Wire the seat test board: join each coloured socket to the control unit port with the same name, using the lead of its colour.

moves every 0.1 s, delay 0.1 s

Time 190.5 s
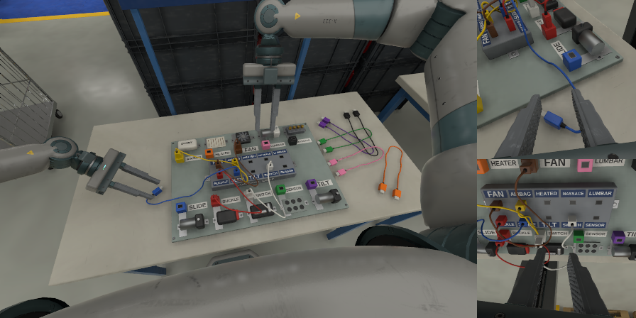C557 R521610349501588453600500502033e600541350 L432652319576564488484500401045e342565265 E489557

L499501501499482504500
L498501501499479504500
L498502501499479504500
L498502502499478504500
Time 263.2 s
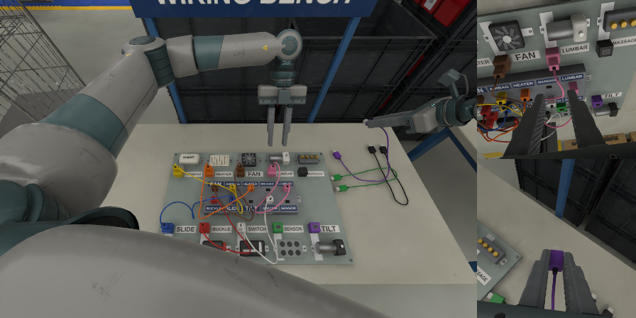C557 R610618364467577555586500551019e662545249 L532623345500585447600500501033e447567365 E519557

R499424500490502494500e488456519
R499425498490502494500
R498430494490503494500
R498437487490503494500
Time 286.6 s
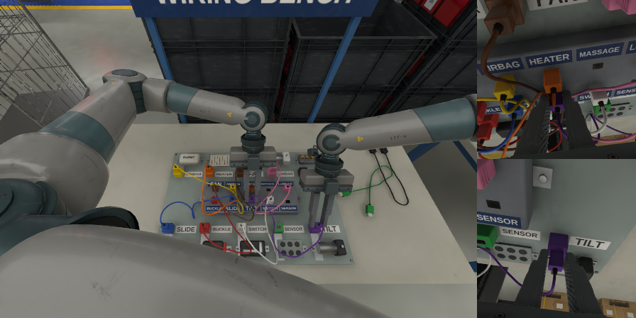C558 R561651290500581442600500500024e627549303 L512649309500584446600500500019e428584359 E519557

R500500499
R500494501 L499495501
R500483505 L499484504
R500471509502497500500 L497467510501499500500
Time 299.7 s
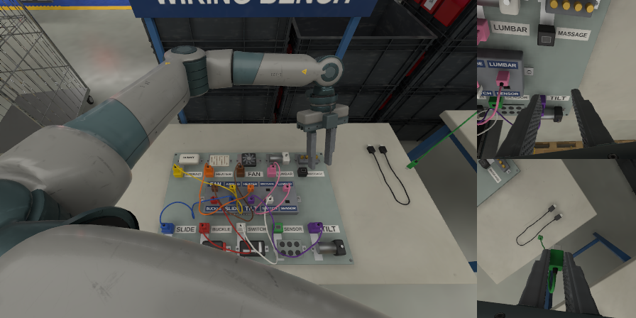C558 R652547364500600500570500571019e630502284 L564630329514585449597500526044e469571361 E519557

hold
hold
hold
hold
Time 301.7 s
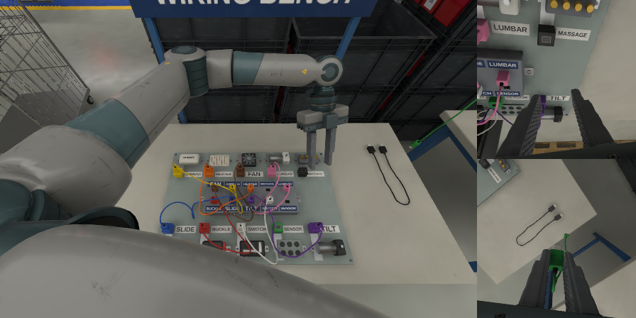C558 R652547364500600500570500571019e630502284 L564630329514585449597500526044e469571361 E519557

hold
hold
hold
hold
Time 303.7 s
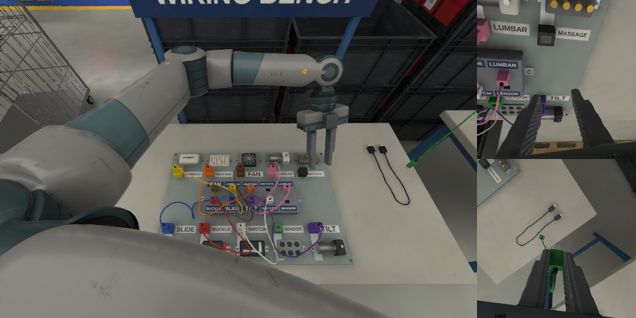C558 R652547364500600500570500571019e630502284 L564630329514585449597500526044e469571361 E519557

R492468497502503501500
R490465496502503502500 L498499499
R487464495503504502500
R484465494503504502500
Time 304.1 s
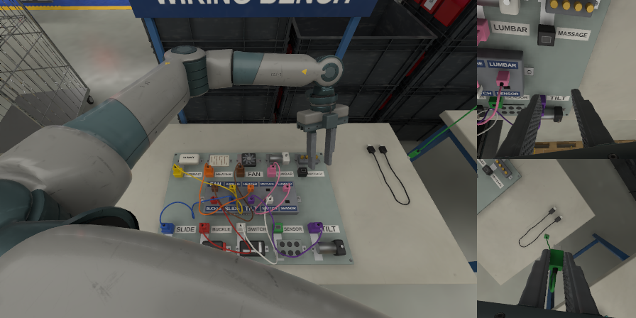C558 R651538364498600502572500569019e628499285 L564630329514585449597500526044e469571361 E519557

R481471492503505502500
R477478490502505503500
R473487489502504503500
R471492489503504503500e510492480
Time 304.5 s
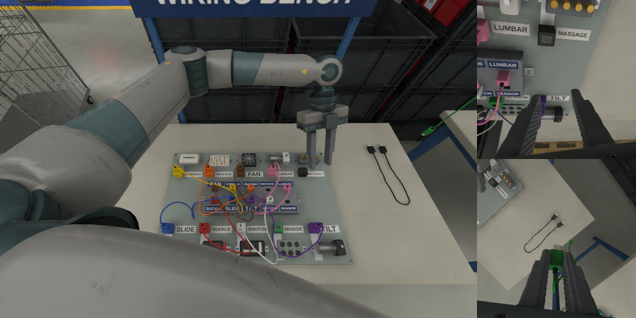C558 R645529362496600505575500566019e627495282 L564630329514585449597500526044e470571361 E519557

R468495488503504503500
R466496486503505503500
R462496485503504503500
R458496483503504503500
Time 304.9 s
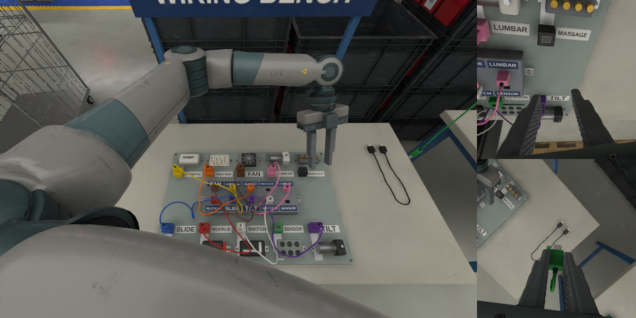C558 R637528359494600508578500563019e631491274 L564630329514585449597500526044e469570361 E519557

R453496482503504503500
R449496480503504503500
R445496478503505503500
R441496477503504503500e503490481
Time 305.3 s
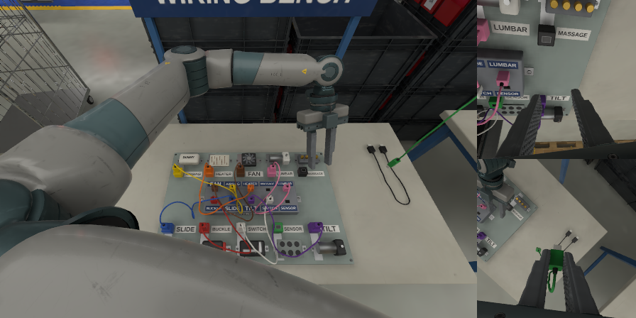C557 R622527353492599512581499558019e635489266 L564629330514585449597500526044e469570361 E519557

R438496476503504503500
R437497475503504503500
R436497475502504502500
R437497475502504502500
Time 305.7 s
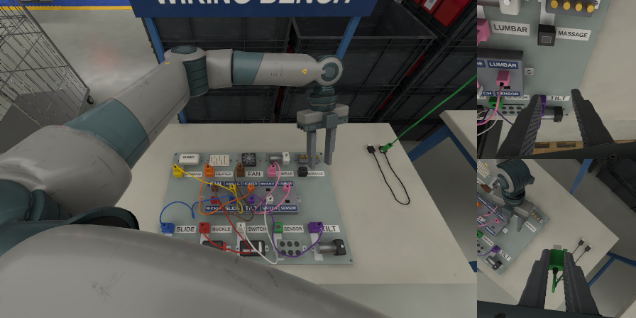C557 R606526347490598516584499555019e636486259 L564629330514585449597500526044e469570361 E519557

R439497476503504502500
R442497478503504503500e492486492
R446497479503504503500
R451497480503505503500
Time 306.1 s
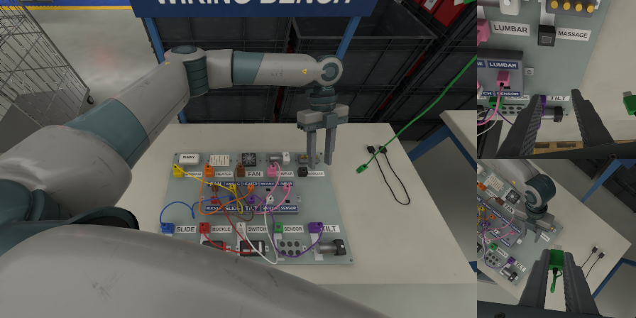C557 R585525339489597520586499551019e634482255 L564630330514585449597500526044e470571361 E519557

R456497482503505502500
R460497484503504502500
R465497487503504502500
R470500488503504502500
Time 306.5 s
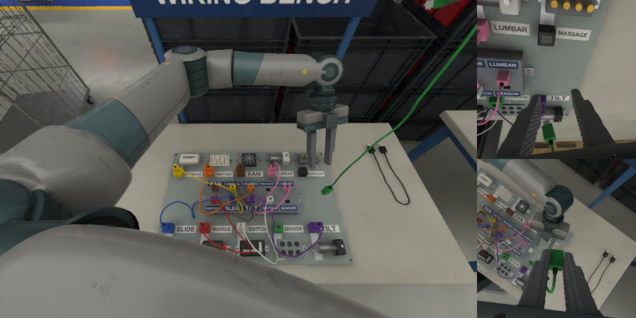C557 R571525334488596524589499546019e631477253 L564630330514585449597500526044e470571361 E519557

R475512490503504502500
R480526492503504502500e502501498
R485537494503504502500
R489542495503504502500
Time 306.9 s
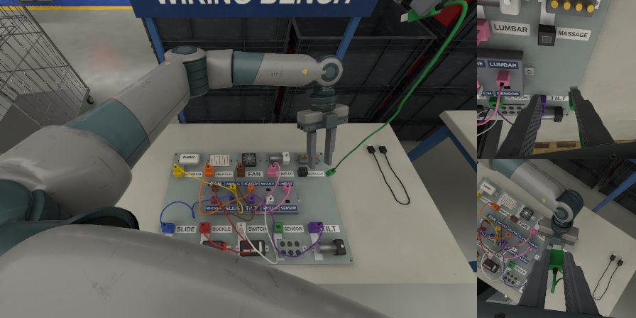C557 R564528332488595527591500542019e630476252 L564630330514585449597500526044e470571361 E519557

R494543497503504502500
R496542498
R498539498502502501500
R498535498e505509507
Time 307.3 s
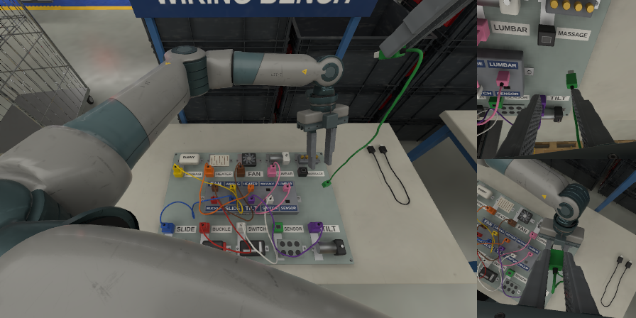C557 R562543331487594531592500538019e633478252 L564630330514585449597500526044e470571361 E519557

R498529498e503507507
R498523499e502505507
R498514499
hold
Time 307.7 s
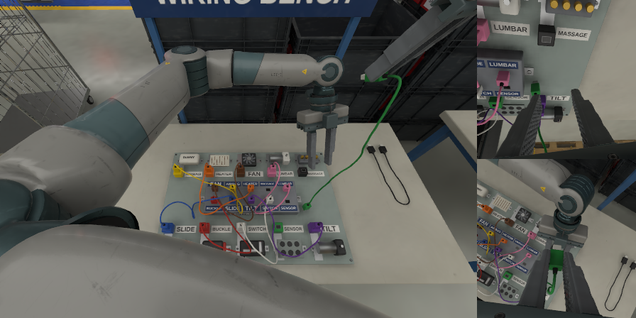C557 R562553331487594532593500538019e634481253 L564630330514585449597500526044e470571361 E519557

R499502499
hold
hold
hold
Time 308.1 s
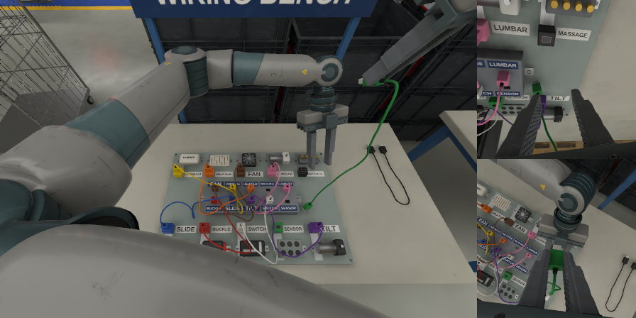C557 R562554331487594532593500537019e635481254 L564630330514585449597500526044e470571361 E519557

hold
hold
R499499500
hold
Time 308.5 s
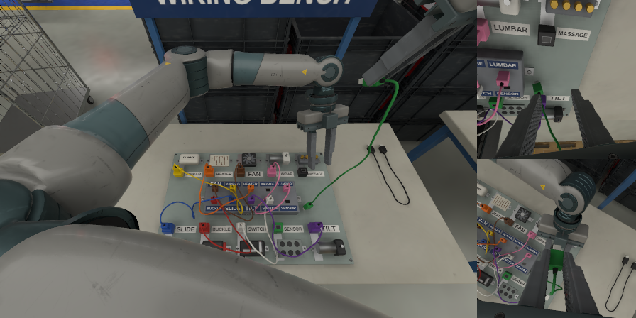C557 R562554331487594532593500537019e635481254 L564630330514585449597500526044e470571361 E519557

hold
hold
hold
hold
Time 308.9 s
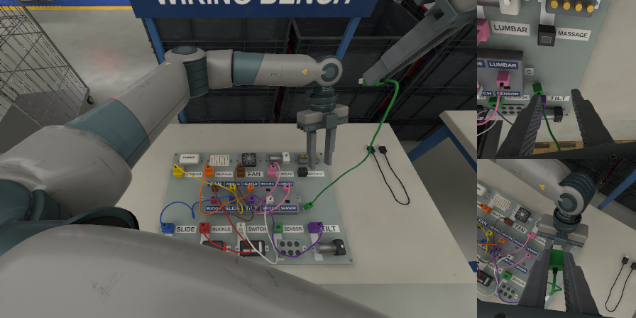C557 R562554331487594532593500538019e635481254 L564630330514585449597500526044e470571361 E519557

hold
hold
hold
hold
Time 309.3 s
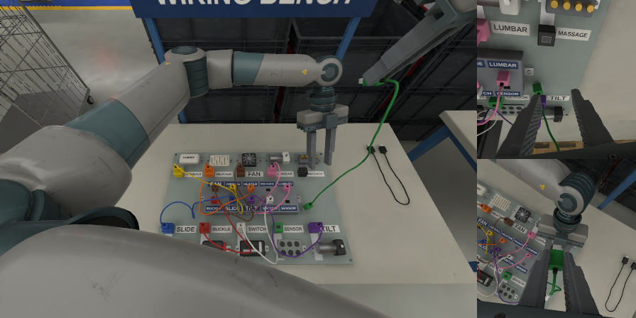C557 R562554331487594532593500537019e635481254 L564630330514585449597500526044e470571361 E519557

L496504494500500501500
L494509488500500503496
L490517478499500504500
L488523471499500505493
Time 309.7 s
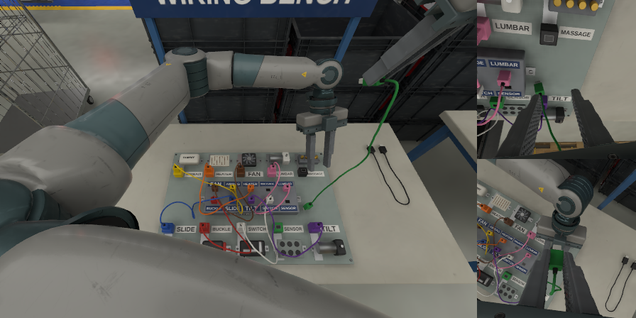C557 R562554331487594532593500537019e635481254 L563632328512585449597502526040e470571361 E519557

L486528467499500506500
L486530466499500507500
L488532466499500507500
L490534467499500507500
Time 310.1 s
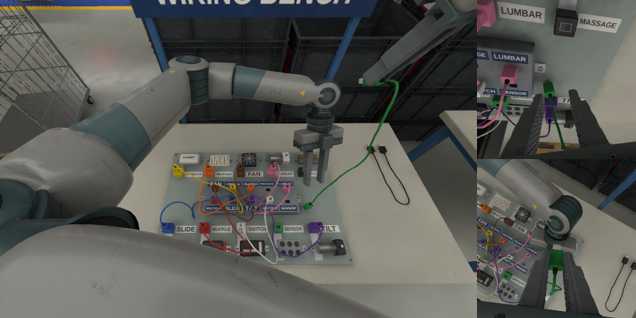C557 R562554331487594532593500538019e635481254 L560640318507585448596508526037e470576360 E519557

L494533471499500505500
L496531475499500503497
L498525481
L498519485
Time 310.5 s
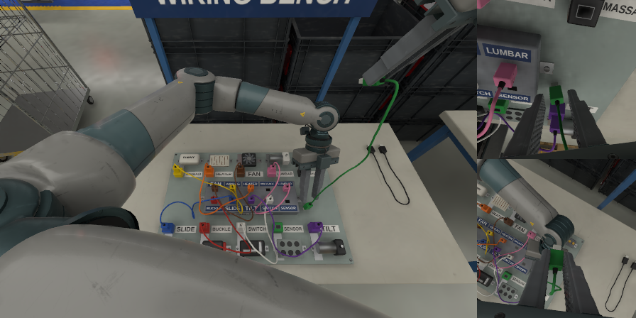C557 R562554331487594532593500537019e635481254 L558651309502585447596514526034e473582357 E519557

L499512491
hold
hold
L499500499500500500466
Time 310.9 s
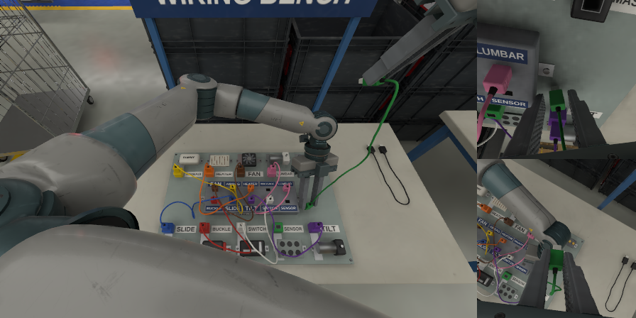C557 R562554331487594532593500537019e635481254 L558655306502584446596514526034e474585356 E519557

hold
hold
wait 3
R505508497497501499500 L498488499
R512518495494502497500 L497475499
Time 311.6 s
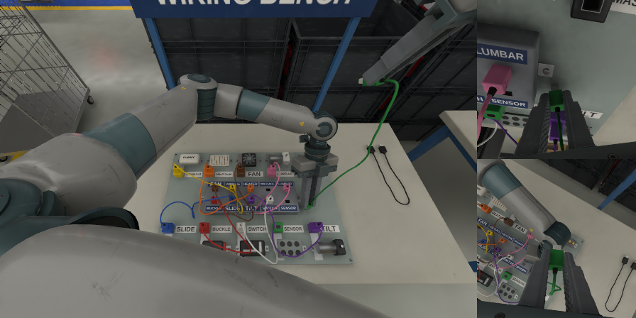C557 R562554331487594532593500538019e635481254 L558655306502584446596514526019e474585356 E519557

R523533492490504496500 L495456499501502498500
R531545489487505495500 L494442498501505497500
R535553487485506494500e507519516 L491432496502507496500
R537557485484507494500e506519518 L489428494501508496500
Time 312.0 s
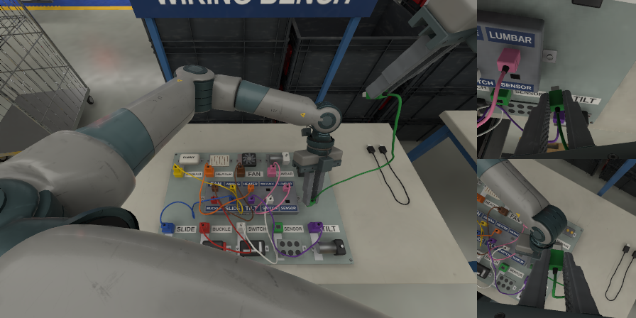C557 R568563329491597524594500534019e637485256 L557645306502585447596513524019e473579358 E519557

R535559484483507494500e504520521 L481430492501508496500
R531560484483507494500 L472435488501508496500
R520563482483507494500 L458448483501508496500
R507563481483507494500e499534542 L447461478500508496500
